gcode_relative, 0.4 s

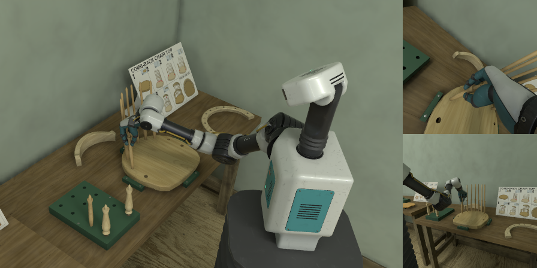R 520 -498 170, -7 5 -100, 85 -51 -8, 4, tips 16 36 124, 24 55 125, 6 56 125, -10 42 56, -22 41 51. Base. Camera 348 838 1244, -6 -80 -60, -99 -1 12

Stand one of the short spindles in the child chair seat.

G91 G1 X-0.8 Y0.1 Z-7.0 A0.0 B0.0 C0.0 S0.0
